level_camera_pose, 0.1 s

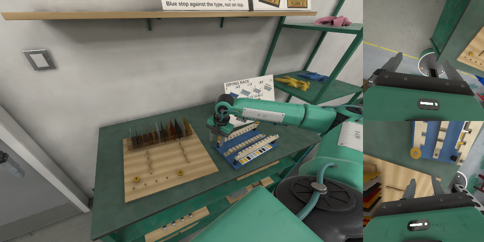R 173 506 481, 0 100 0, 75 0 -66, 42. L -508 361 186, 0 100 0, 85 0 53, 110. Base. Head -32 38. Camera 624, 0 62 78, 100 0 0
R543626370500600500575500434042 L373590296500600500585500553110 B500500500 E500500

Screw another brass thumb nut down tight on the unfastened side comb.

R534627364500600500585500447042
